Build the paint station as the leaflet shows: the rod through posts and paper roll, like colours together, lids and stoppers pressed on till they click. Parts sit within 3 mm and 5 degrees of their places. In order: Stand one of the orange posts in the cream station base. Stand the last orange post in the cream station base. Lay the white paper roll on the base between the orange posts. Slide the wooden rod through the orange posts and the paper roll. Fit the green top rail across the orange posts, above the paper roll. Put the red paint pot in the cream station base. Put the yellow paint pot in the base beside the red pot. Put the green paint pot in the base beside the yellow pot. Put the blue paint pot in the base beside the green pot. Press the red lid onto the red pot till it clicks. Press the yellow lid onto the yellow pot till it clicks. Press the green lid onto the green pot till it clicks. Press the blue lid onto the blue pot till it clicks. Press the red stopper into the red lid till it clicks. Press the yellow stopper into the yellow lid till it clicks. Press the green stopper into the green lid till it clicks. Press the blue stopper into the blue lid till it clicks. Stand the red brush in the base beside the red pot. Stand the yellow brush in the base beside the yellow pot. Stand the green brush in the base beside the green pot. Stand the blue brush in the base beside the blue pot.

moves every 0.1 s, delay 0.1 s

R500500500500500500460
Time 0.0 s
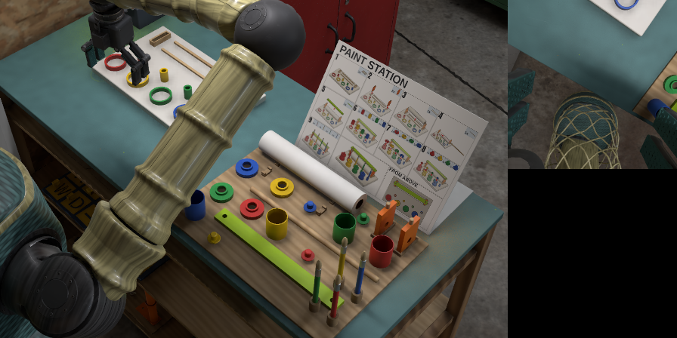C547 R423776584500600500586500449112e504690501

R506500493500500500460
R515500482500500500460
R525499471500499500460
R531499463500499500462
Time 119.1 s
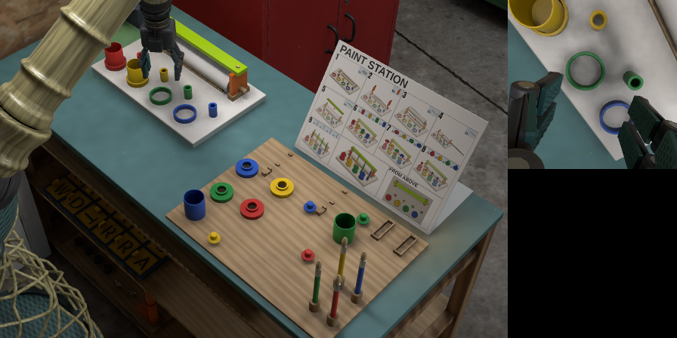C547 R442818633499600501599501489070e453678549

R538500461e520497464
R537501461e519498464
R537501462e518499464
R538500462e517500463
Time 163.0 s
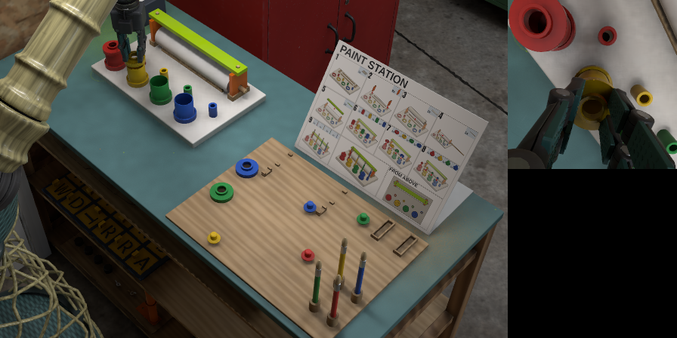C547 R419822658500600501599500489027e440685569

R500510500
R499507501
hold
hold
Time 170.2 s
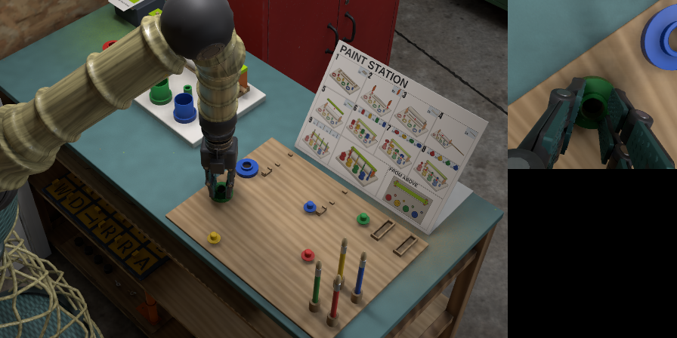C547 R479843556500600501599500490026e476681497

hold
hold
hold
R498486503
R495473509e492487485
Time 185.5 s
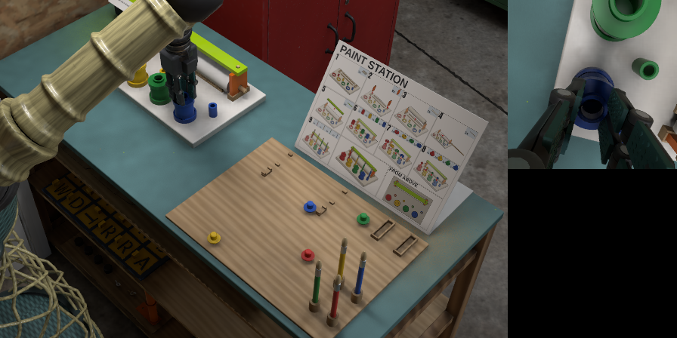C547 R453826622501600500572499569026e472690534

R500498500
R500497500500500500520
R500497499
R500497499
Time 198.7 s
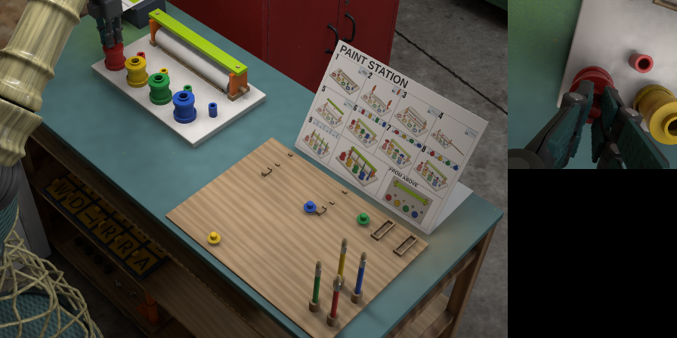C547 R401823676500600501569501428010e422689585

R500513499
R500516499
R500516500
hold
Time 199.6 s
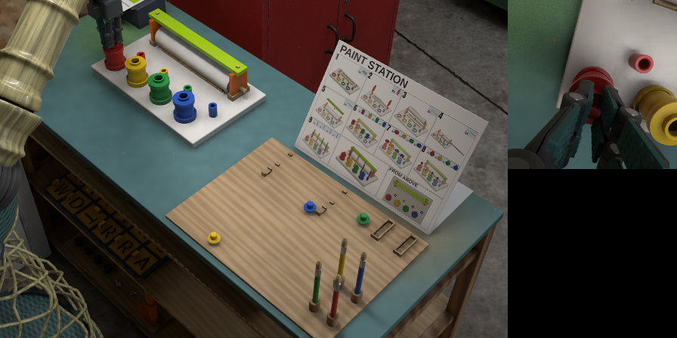C547 R401823676500600501569501428010e421689585

R500493499
hold
hold
hold
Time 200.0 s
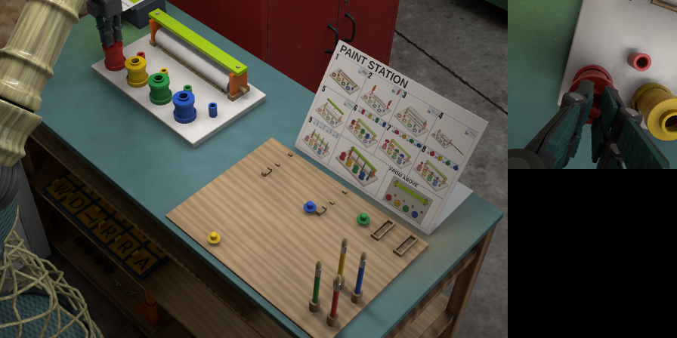C547 R401821675500600501569501428010e421688584

hold
hold
R500499500
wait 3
R500503500
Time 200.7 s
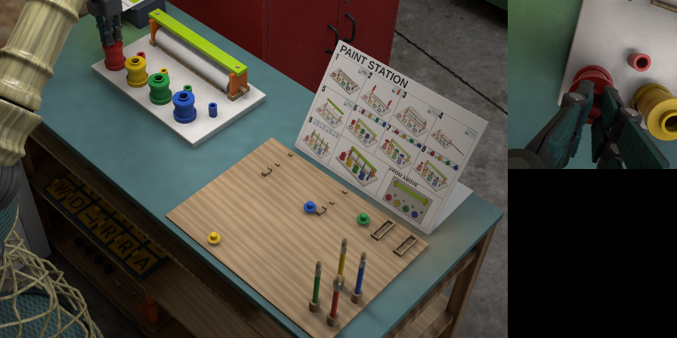C547 R401821675500600501569501428010e421688584

R500506500
R499506500
R500502500500500500521
R500499499
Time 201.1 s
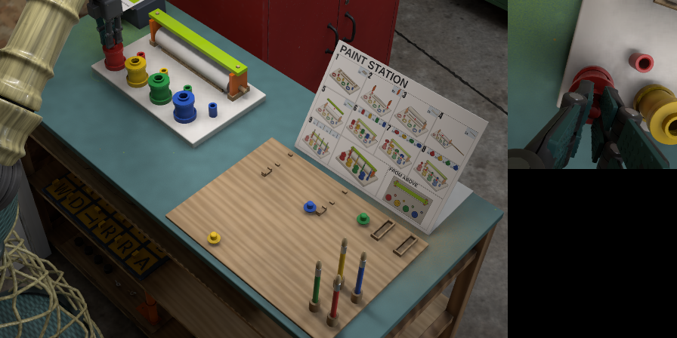C547 R401823676500600501569501428010e421689585

R500498500
hold
hold
R499500500
R500500499
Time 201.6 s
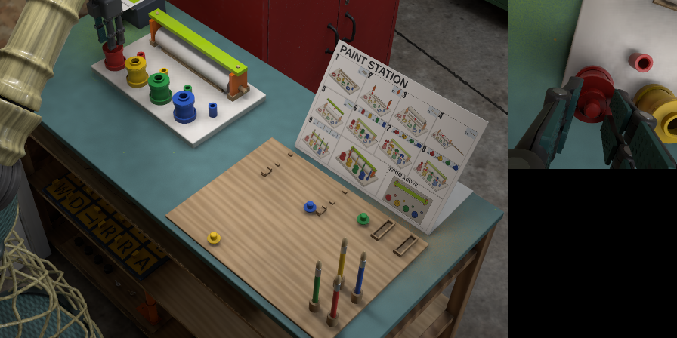C547 R401823676500600501569501428032e421688585

Re504501499
hold
hold
hold
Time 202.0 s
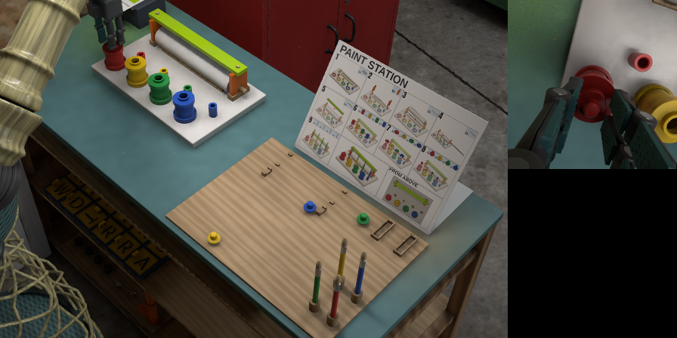C547 R401823675500600501569501428032e422689585

R501486496
R505473490
R512471475
R518480460e517473467
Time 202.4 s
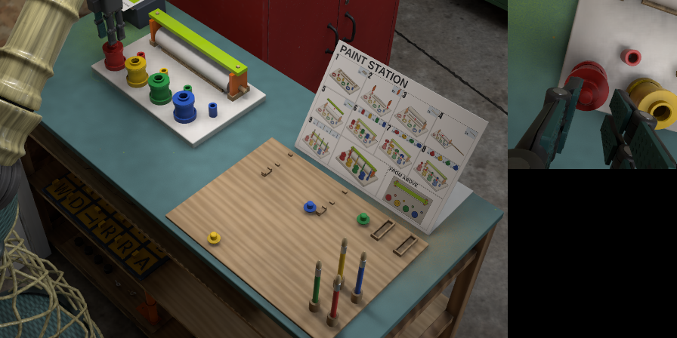C547 R403814670500600502569501428032e423681578

R523490453e521476465
R525497451e520480467
R525502450e518482469
R524505450e517485470
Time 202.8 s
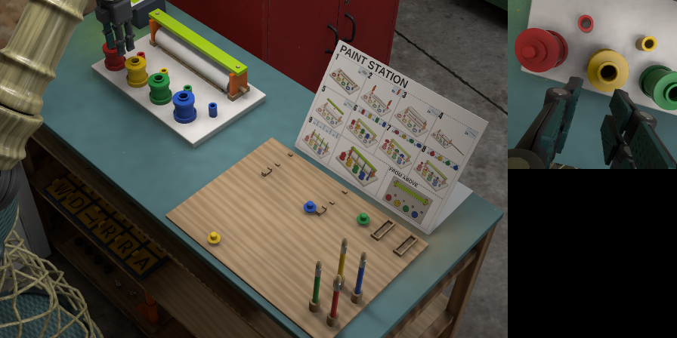C547 R412812652500600502569502428032e429673567

R524506450e516487470
R525507449e515488470
R525506450e514488471
R524505450e514489471
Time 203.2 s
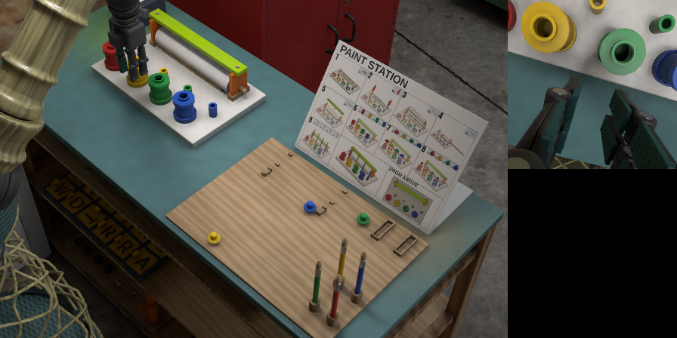C547 R423815630500600502569502428032e436667554

R524505451e513490471
R524506451e512491470
R524506450e512492470
R524506450e512493470
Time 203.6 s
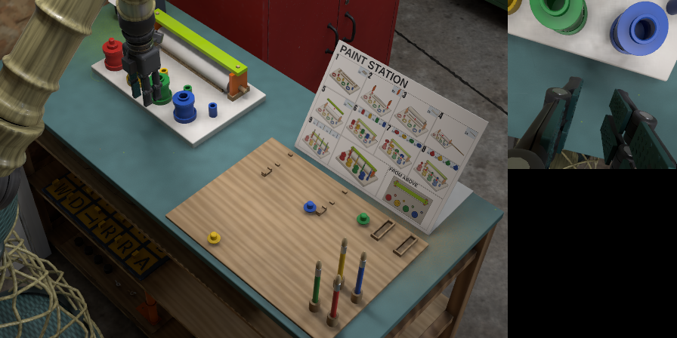C547 R434818606500600502569502428032e443662537

R524506451e511494470
R524506451e510494470
R523505451e510495469
R523505450e510496469
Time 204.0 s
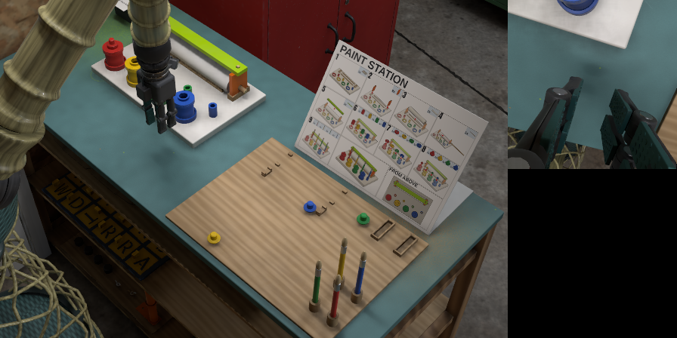C547 R443820587499600502569502428032e447660527

R524506451e509497468
R524506451e509498468
R524506451e508499467
R524505451e508499466
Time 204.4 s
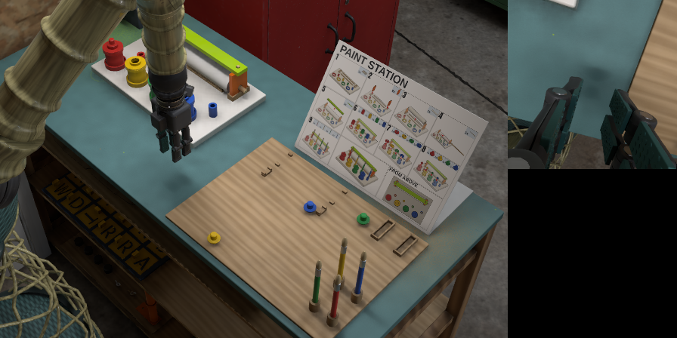C547 R453823566499600502569502428032e452659512

R524505451e508501465
R525505451e507501463
R525506451e507503462
R524506451e506504460
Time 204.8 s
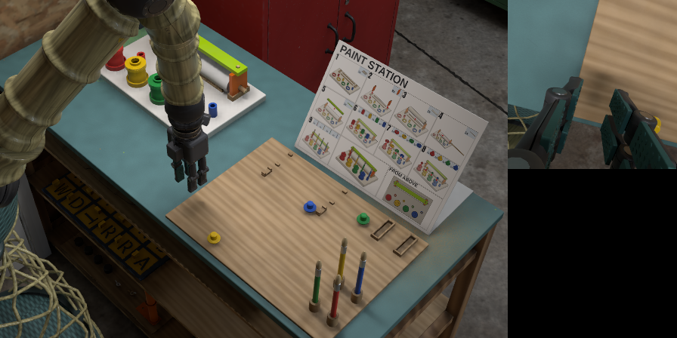C547 R464825544499600502569502428032e456659495

R524506451e505505460
R523508453e505506464
R518513464e507508482
R513516477e508508501
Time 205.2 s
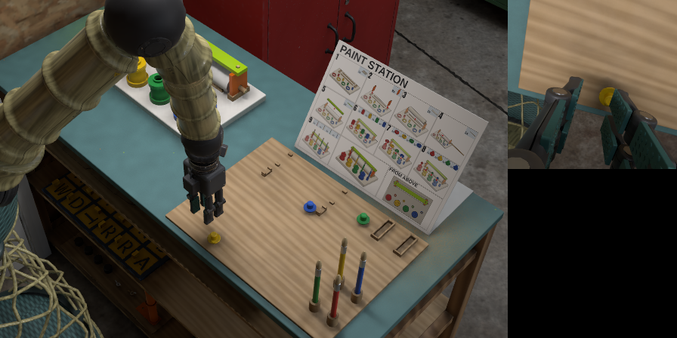C547 R473829524499600502569502428032e459662475

R507511490e505504509
Re501501507
R500499500499500499500
hold
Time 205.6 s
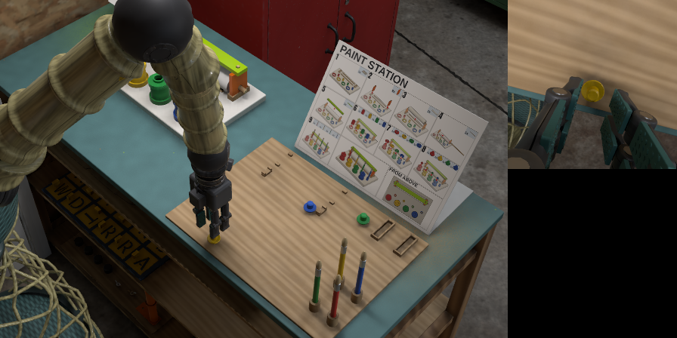C547 R476833520500600501569501428032e462664475

R500501501
R500509502e505504514
R500517501e509508527
R500521501e510509534
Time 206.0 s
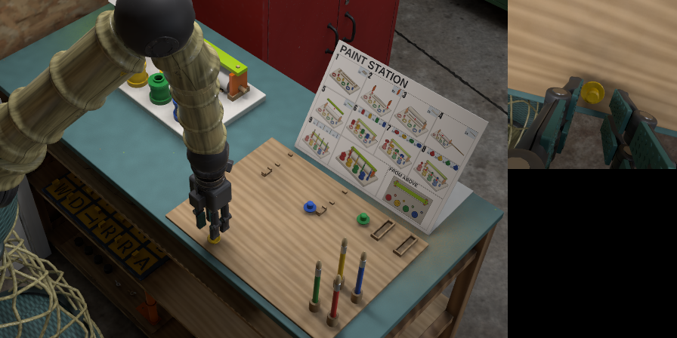C547 R476835520500600501569500428032e462665478

R500519501e508508535
R499513500e505506528
R499508499500500499500e502504519
R500504499e501502510
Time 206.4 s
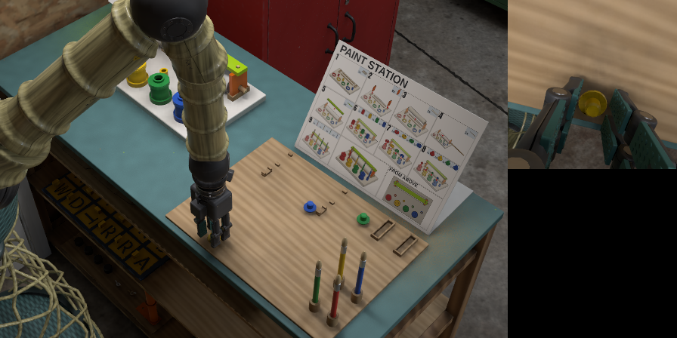C547 R476843520500600501569500428032e466668492

R500501500e500501504
Re500500501
R499500500500500500468
hold
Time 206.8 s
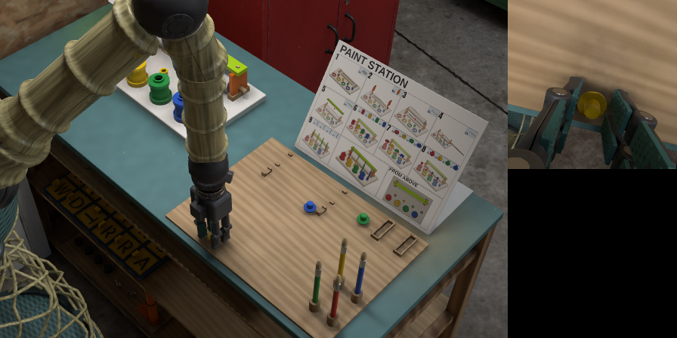C547 R476844520501600501569500428032e466669494

hold
hold
R500499500
hold
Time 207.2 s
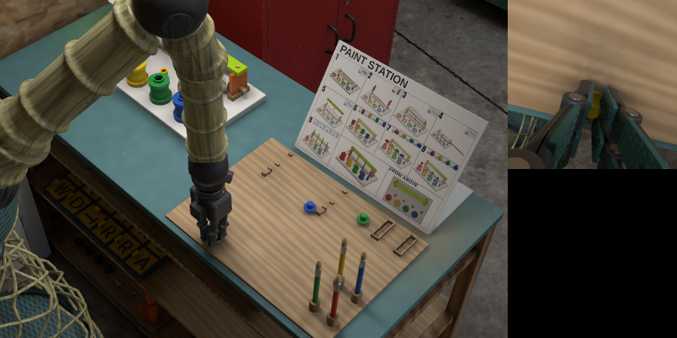C547 R476844520501600500569500428011e466669494

hold
hold
R497489508
R492479517
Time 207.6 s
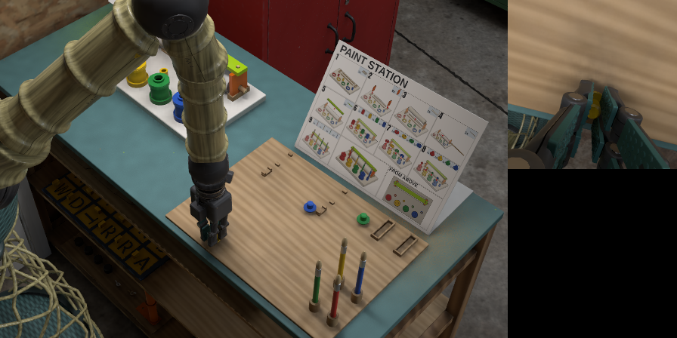C547 R476843520501600500569500428011e466669494

R486479530
R481485543
R479489551499500500500e489494534
R479490551e490496530
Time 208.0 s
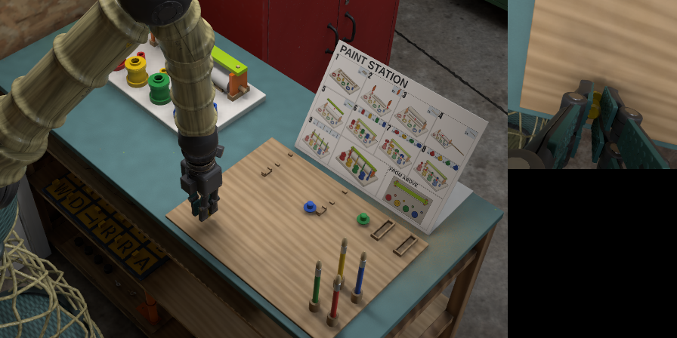C547 R469835535501600500569499428011e461664496

R479490549e492498525
R479490549e493499524
R479490550e493500524
R478490552e493501524
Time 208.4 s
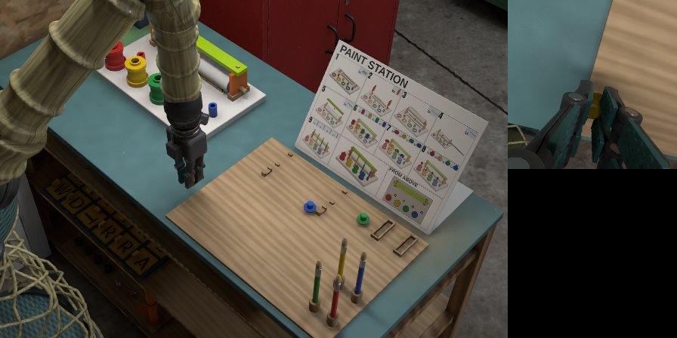C547 R459830559502600499569498428011e455662513

R478490551e493502524
R479490550e493502523
R480490550e494503523
R479490550e494504524
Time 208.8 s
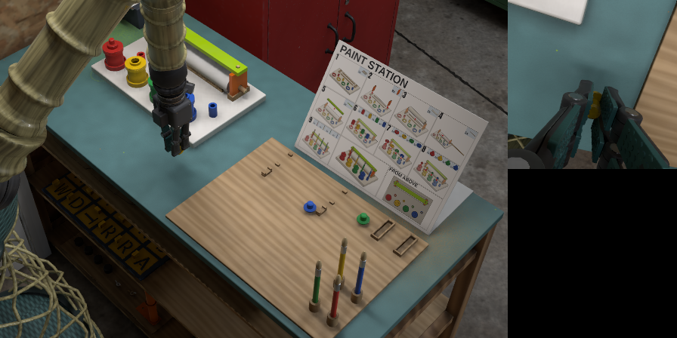C547 R451826578501600499569499428011e452662522

R479490550e493504525
R479490550e492505525
R479490550e491506525
R479490550e491507525
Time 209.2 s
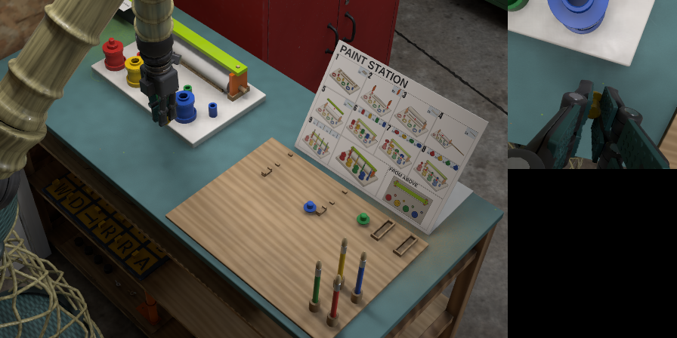C547 R442822600501600499569499428011e449664533

R479490550e491508526
R479491549e490508526
R479490550e489509527
R479490550e489510527
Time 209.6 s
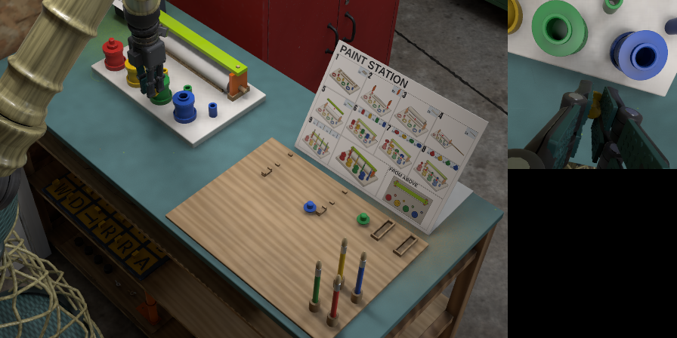C547 R433818621501600499569499428011e445667545

R479490550e488510527
R479491550e487511528
R479491549e486512528
R480493548e486513527
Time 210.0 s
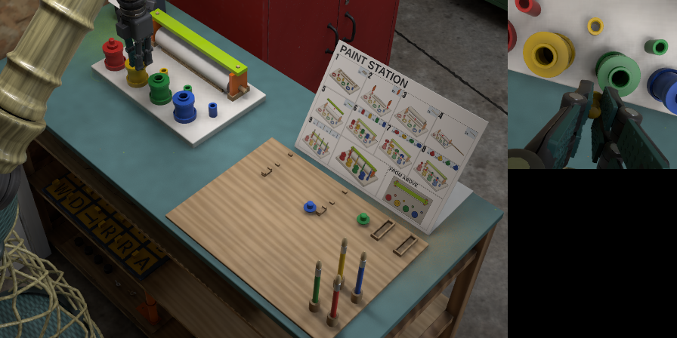C547 R424813643501600500569499428011e439672557

R484502538e489515525
R489510525e492514520
R494508512
hold
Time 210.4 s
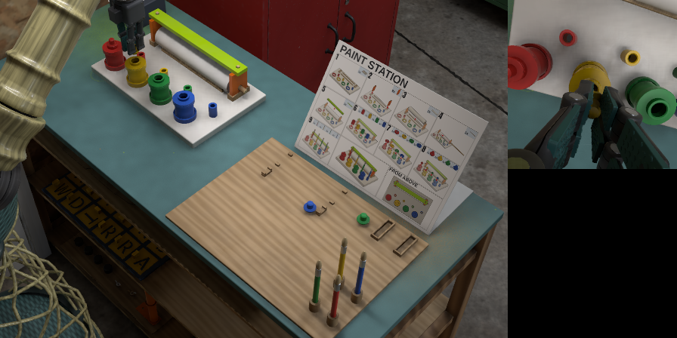C547 R418815658501600500569499428011e434679569

R500499500
hold
hold
hold
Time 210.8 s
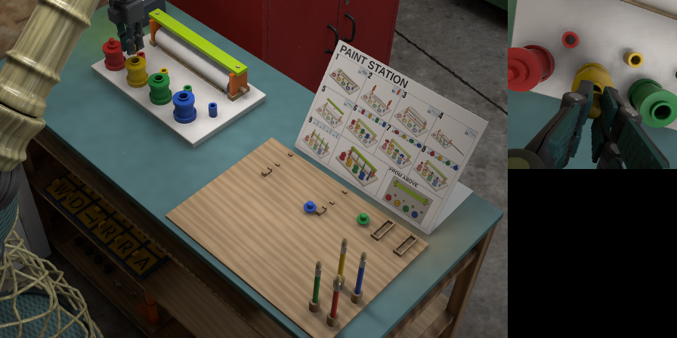C547 R418815658501600500569500428011e434679569

R501508499
R501515499501500500500
R500515500
R500511500
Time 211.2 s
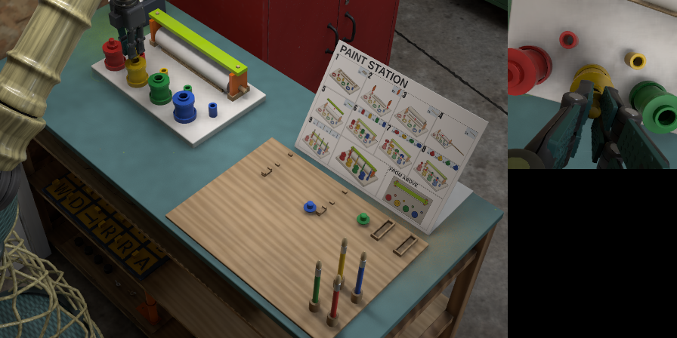C547 R419820658501600501569500428011e434681570

R500509499
R500509500
R500506500
hold
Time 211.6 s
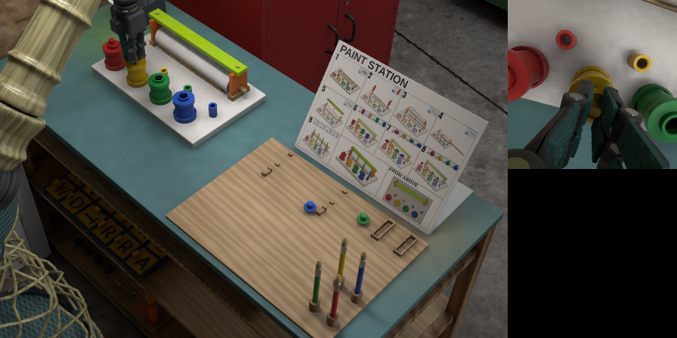C547 R419823658501600501569500428011e434682572

hold
R500504500
R499508500
R499512500
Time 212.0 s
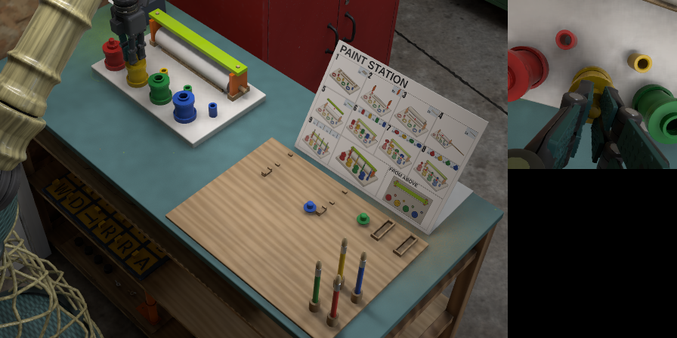C547 R419823658501600501569500428011e434682572

R500515500e505510505
R500515500e505510504
Re502508505
hold
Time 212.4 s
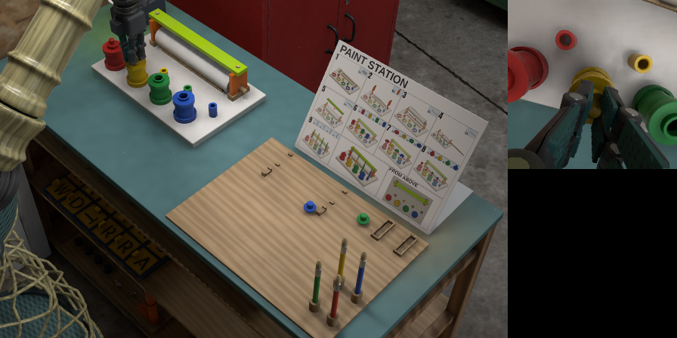C547 R419823658501600501569500428010e435683572

hold
R499509500
R499503500
R499498500
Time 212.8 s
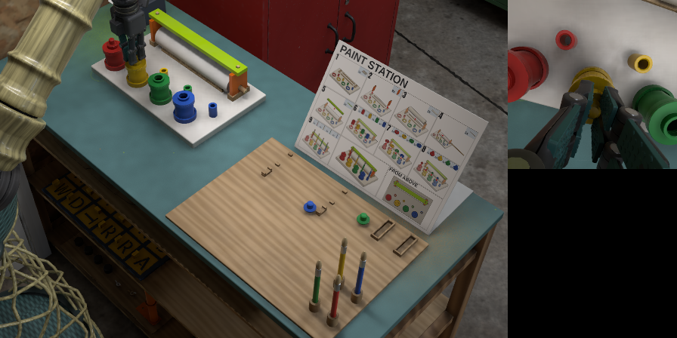C547 R418823658501600501569500428010e434683572

R499493500
R500492500
R501496499
hold
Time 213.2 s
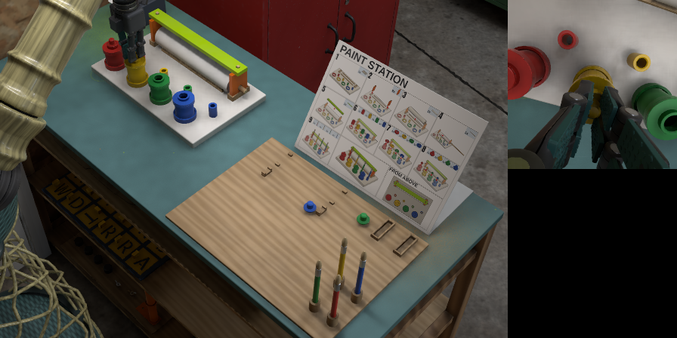C547 R418821658501600501569500428010e434682571

hold
R500503500
R500506500
hold
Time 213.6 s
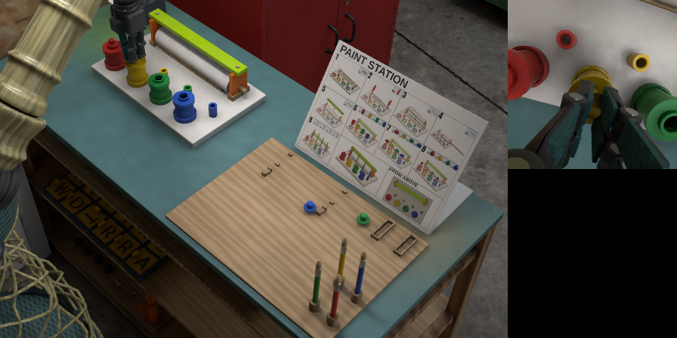C547 R419822657501600501569500428010e434682571

R500502501500500500521
R499499500
R499498500
hold
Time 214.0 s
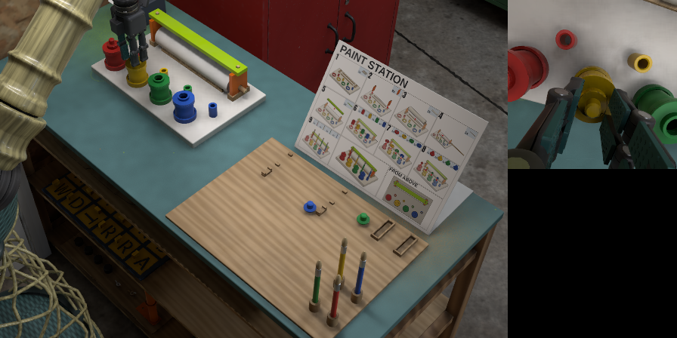C547 R418823658501600501569500428032e434682572

hold
hold
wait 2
R503487497
R508474493
